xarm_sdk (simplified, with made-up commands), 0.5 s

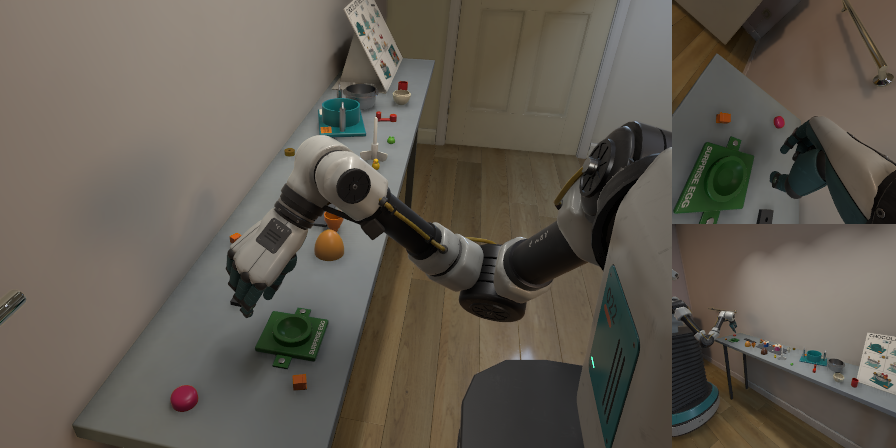R 464 -239 892, 31 -11 -94, 34 94 0, 17, tips 15 25 125, 15 69 125, 6 44 75, -10 40 66, -21 39 60. Base. Camera 221 299 1403, 19 -82 -55, -97 -23 0
arm.set_servo_cartesian([464.3, -238.9, 891.9, -179.8, 19.2, 160.4])
arm.set_gripper_position(150)
arm.move_thumb(15.0, 24.6, 124.7)
arm.move_index(15.1, 69.4, 125.4)
arm.move_middle(6.5, 43.7, 74.5)
arm.move_ring(-9.8, 40.4, 65.8)
arm.move_little(-21.1, 39.2, 59.8)
base.move(0.0, 0.0, 0.0)

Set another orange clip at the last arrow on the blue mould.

arm.set_servo_cartesian([421.1, -204.1, 875.2, -180.4, 18.9, 181.3])
arm.set_gripper_position(151)
arm.move_thumb(15.2, 24.5, 124.7)
arm.move_index(14.9, 69.6, 125.4)
arm.move_middle(5.7, 43.7, 74.3)
arm.move_ring(-9.9, 41.0, 65.7)
arm.move_little(-20.8, 39.3, 59.8)
base.move(0.0, -0.1, 0.0)
